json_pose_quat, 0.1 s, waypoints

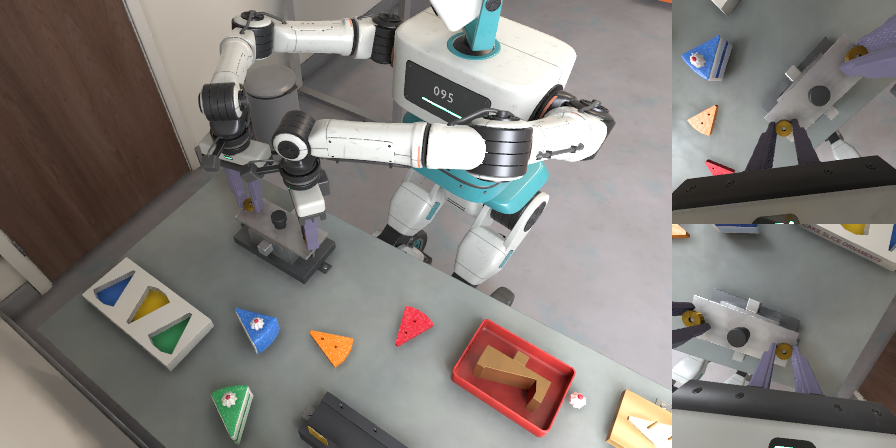R 526 -189 91, 0 0 -100, 38 -92 0, 28. L 499 -32 90, 0 0 -100, -46 -89 0, 28. Camera 833 434 832, -41 -47 -78, -72 70 -5
{"right": {"position": [0.526, -0.189, 0.091], "rotation": [0.001, 0.981, 0.194, -0.001], "gripper": 0.028}, "left": {"position": [0.499, -0.032, 0.090], "rotation": [0.001, 0.971, -0.238, 0.000], "gripper": 0.028}}

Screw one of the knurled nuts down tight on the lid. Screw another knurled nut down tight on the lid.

{"right": {"position": [0.528, -0.189, 0.091], "rotation": [0.000, 0.998, -0.057, -0.001], "gripper": 0.000}, "left": {"position": [0.498, -0.031, 0.091], "rotation": [0.001, 0.881, -0.473, 0.000], "gripper": 0.000}}
